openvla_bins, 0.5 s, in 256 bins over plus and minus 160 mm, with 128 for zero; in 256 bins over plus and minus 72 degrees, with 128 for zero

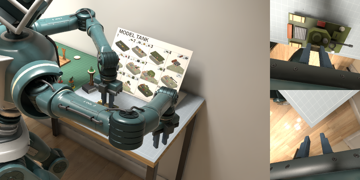R 93 195 1143, -6 83 55, 84 -25 47, 29. L -115 57 1293, -7 83 55, 85 35 -40, 23. Base. Camera 888, 7 -83 -56

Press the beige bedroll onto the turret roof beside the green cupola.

128 128 128 128 128 128 66 128 137 133 128 128 128 35 128 128 128
